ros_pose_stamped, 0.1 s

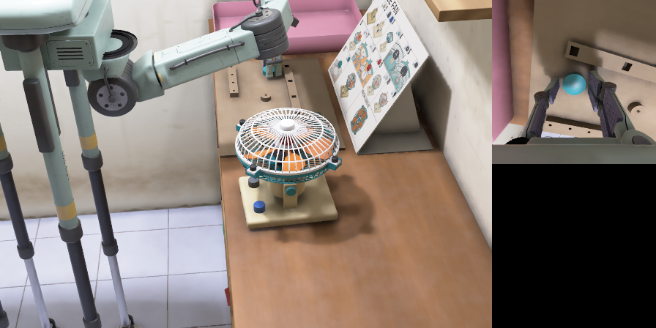R 580 429 32, 0 0 -100, 34 -94 0, 51. Base. Camera 578 -1473 1084, -3 81 -59, 100 2 -3
pose: {position: {x: 0.5803, y: 0.4286, z: 0.0321}, orientation: {x: 0.985, y: 0.175, z: -0.001, w: 0.001}}
gripper: {position: 0.0511}
base: {forward: 0.0000, left: 0.0000, turn_left: 0.000}

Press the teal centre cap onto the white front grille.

pose: {position: {x: 0.5801, y: 0.4286, z: 0.0299}, orientation: {x: 0.985, y: 0.175, z: -0.001, w: 0.001}}
